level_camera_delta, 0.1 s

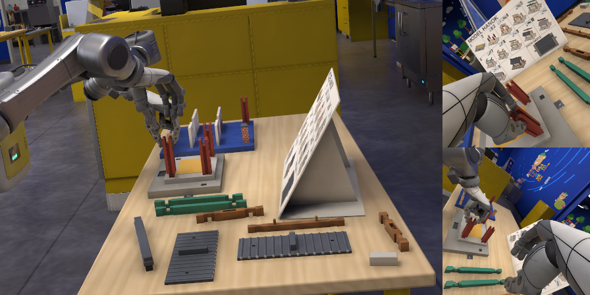R -161 296 1324, 15 96 23, 53 -28 80, 40, tips 14 23 134, 25 79 135, 6 79 136, -11 80 131. L -190 420 1593, 3 100 2, -100 3 -1, 4, tips 16 -36 133, 18 -65 135, 7 -48 68, -11 -47 60. Base. Camera 536, -3 27 96, 99 11 0

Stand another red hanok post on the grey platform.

R500500500500500500499t500500501i500500500m500501500r500500500 L500508499500500500496t499473489i504526488m500500500r500500500 B500500500
